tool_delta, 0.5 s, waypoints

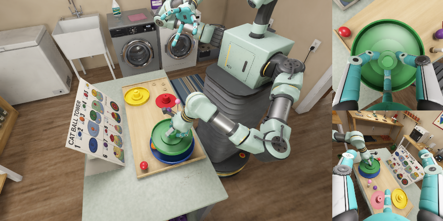R 33 295 724, -42 36 -84, -86 15 49, 142, tips 0 -82 147, 71 41 147, -71 41 147. L -2 638 437, -40 91 13, -16 -21 96, 39, tips 0 28 146, 23 -14 146, -24 -14 146. Camera 759, -4 74 67, 100 5 0

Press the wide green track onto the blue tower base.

R500500500 L493496519501498500485t500475489i472520482m531518481
